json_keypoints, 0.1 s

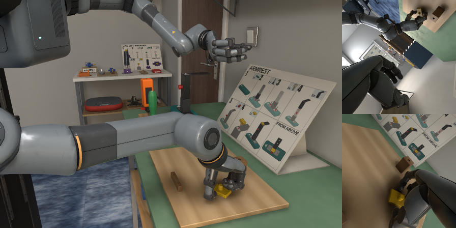R 554 -155 12, 0 -1 -100, 82 57 0, 27, tips 17 16 107, 27 76 109, 6 44 75, -13 40 67. L 649 57 345, 84 -54 4, 51 82 26, 38, tips 17 -19 124, 26 -74 125, 6 -74 125, -13 -40 67. Camera 405 -678 400, 4 95 -32, 100 -4 -1
{"right": {"points": [553.9, -154.0, 131.7, 535.0, -168.3, 11.7, 573.4, -141.5, 11.6], "thumb": [17.3, 16.3, 107.4], "index": [26.6, 75.6, 108.9], "middle": [5.6, 43.6, 75.3], "ring": [-13.1, 39.8, 66.9]}, "left": {"points": [547.8, 122.1, 339.3, 663.4, 80.9, 352.2, 633.8, 33.6, 336.9], "thumb": [16.8, -19.4, 124.0], "index": [25.9, -73.5, 124.7], "middle": [5.6, -73.9, 124.9], "ring": [-13.1, -40.4, 66.7]}}

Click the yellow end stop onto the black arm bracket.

{"right": {"points": [553.9, -154.0, 131.2, 535.3, -168.1, 11.2, 572.9, -141.9, 11.1], "thumb": [17.3, 18.8, 107.4], "index": [26.6, 73.3, 109.2], "middle": [5.6, 44.1, 75.1], "ring": [-13.1, 39.8, 67.2]}, "left": {"points": [547.8, 122.0, 339.4, 663.4, 80.8, 352.2, 633.9, 33.7, 337.0], "thumb": [16.9, -19.5, 124.0], "index": [26.0, -74.0, 124.4], "middle": [5.6, -73.8, 125.0], "ring": [-13.3, -40.6, 66.1]}}
